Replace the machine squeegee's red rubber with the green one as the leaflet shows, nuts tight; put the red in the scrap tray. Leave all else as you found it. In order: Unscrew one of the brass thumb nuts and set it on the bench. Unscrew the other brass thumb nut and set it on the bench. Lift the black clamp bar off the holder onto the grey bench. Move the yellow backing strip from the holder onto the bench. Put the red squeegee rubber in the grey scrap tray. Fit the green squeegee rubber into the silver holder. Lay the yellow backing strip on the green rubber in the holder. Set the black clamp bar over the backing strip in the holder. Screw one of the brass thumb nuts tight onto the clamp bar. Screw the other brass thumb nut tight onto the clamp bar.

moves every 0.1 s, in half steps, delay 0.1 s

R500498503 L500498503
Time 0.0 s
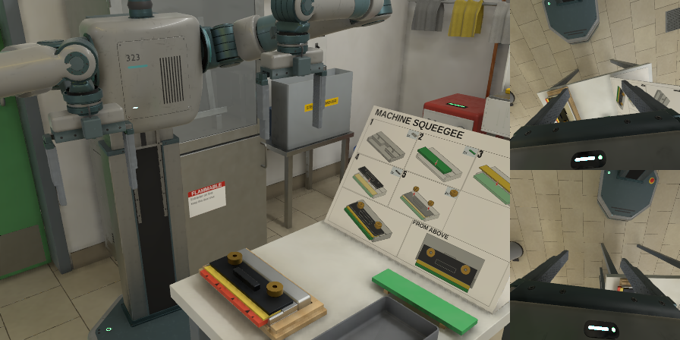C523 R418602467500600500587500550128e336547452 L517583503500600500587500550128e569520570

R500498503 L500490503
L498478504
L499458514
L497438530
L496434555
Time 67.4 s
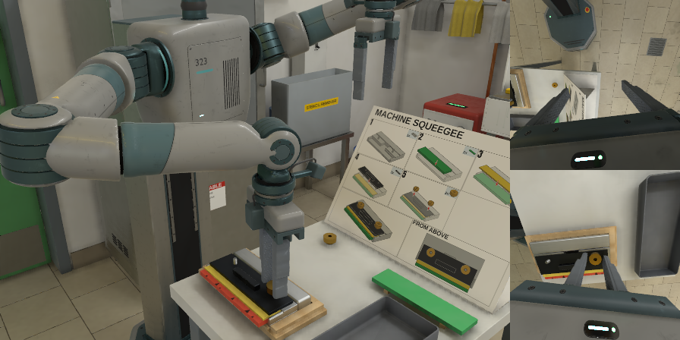C523 R505628424500600500519500402038e422552409 L569570536500600500566500575128e604514612

R500498503500644500500
R497498503500642500500
R497498503499642499500e500502500
R499498501499642499500
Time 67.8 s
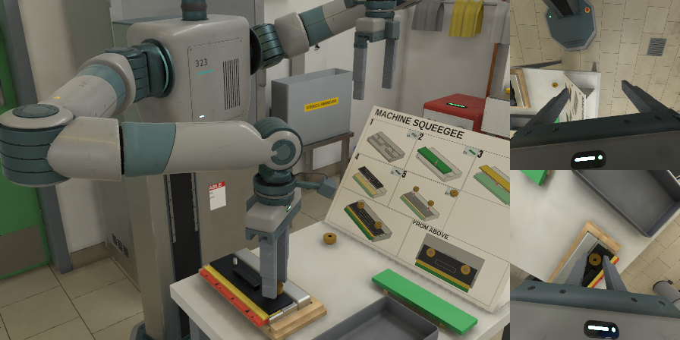C523 R505628424500600500441500419038e421553409 L569570536500600500566500575128e604514612

R499498501500642500500
R499498501500642500500
R499498501500642500500e508502500
R499498501500642500500
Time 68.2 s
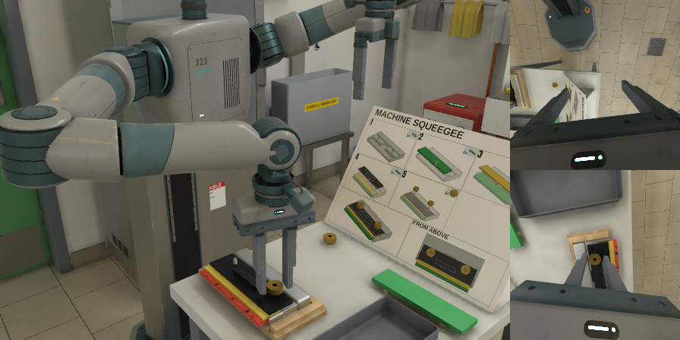C523 R505628424500600500401500487038e421554409 L569570536500600500566500575128e604514612

R500498503500642500500
R500498503500642500500
R499498501500636500500e508502500
R499498501500598500500
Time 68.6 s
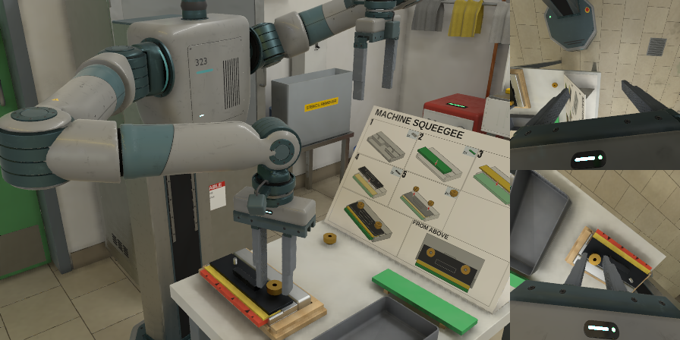C523 R505628424500600500422500563038e421554409 L569570536500600500566500575128e604514612

R499498501500554500462
hold
R499498501500496500500
R499498501500452500500
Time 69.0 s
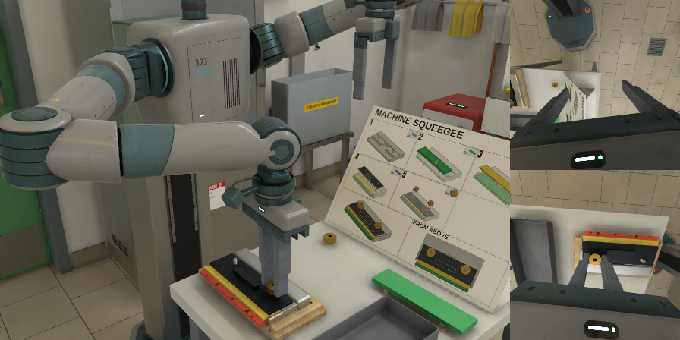C523 R505628424500600500447500585028e421554409 L569570536500600500566500575128e604514612

R499498501500408500500
R499498501500376500500e508496500
R499498501500362500500
R499498501500358500500
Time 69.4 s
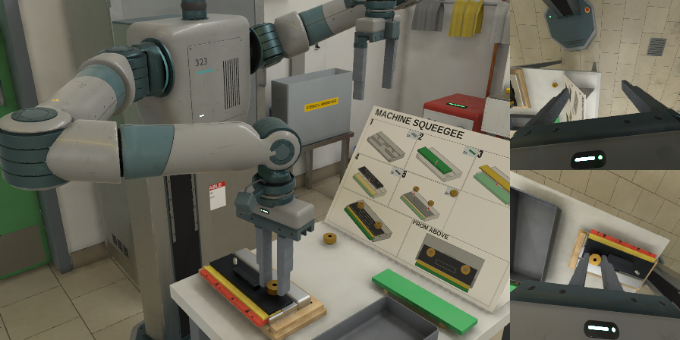C523 R505628424500600500413500549028e421553409 L569570536500600500566500575128e604513612

R499498501500356500500
R499498501500356500500
R499498501500356500500e506494500 Le499502499
R499498501500356500500
